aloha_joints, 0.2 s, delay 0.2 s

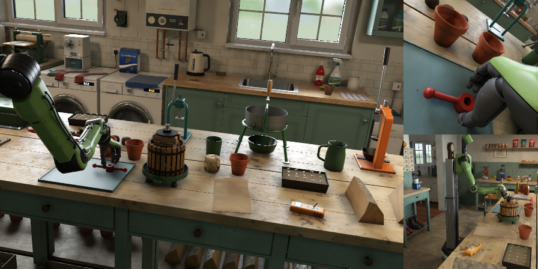R joints 20 17 78 -65 26, 593 -330 46, 0 -1 -100, 89 -46 0, 50, tips 15 14 124, 24 79 126, 7 79 125, -10 40 66. Torso joints 858. Base. Camera -1048 -606 766, 94 -7 -33, -5 -100 7
[0.350, 0.295, 1.366, -1.133, 0.456, 0.52, 0.015, 0.014, 0.124, 0.024, 0.079, 0.126, 0.007, 0.079, 0.125, -0.010, 0.040, 0.066, 0.858, 0.000, 0.000, 0.000]

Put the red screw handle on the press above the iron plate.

[0.348, 0.288, 1.311, -1.076, 0.457, 0.52, 0.015, 0.014, 0.124, 0.024, 0.079, 0.126, 0.007, 0.079, 0.125, -0.010, 0.041, 0.065, 0.858, 0.000, 0.000, 0.000]
